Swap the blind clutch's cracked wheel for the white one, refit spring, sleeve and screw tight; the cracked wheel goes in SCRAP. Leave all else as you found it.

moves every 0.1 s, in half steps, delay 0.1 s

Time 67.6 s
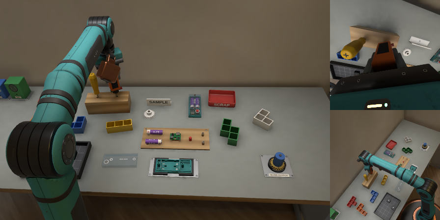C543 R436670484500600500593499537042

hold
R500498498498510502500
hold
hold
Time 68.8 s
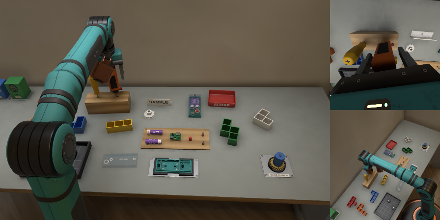C543 R436671484500600500597500524072

R498470496
R498442498
R498410498
R500390496
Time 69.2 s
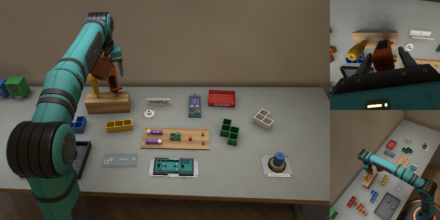C543 R436665484500600500597500524072

R509398491
R523420482500502502500
R549454464500504506500
R574478448501506508500
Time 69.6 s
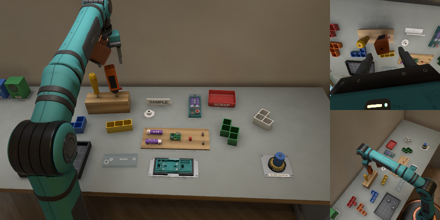C543 R438649483499600500597501523072

R595492435501508510500
R603498430499508510500
R598508441499510510500
R583524456499510510512
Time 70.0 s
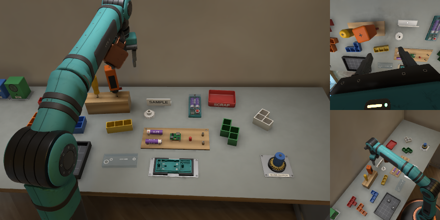C543 R454648472493600500598507519072

R557552490499510512500
R531574518497510512511
R509596545497510512500
R494606561497510512509
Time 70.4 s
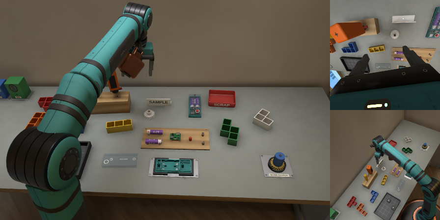C543 R464657471485599500598515513094

R489610563497510512500
R487606561497510512506
R488590553499508510500
R489572541499506510500
